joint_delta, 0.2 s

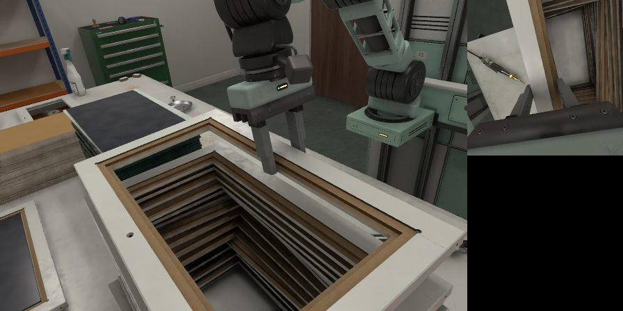R joints -3 38 18 58 0 83 -71, 806 52 312, -1 20 -98, 100 -3 -2, 47. Torso joints 606. Camera 1090 359 564, -47 -73 -50, -80 59 -10

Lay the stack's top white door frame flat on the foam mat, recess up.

R506486501523501483496490
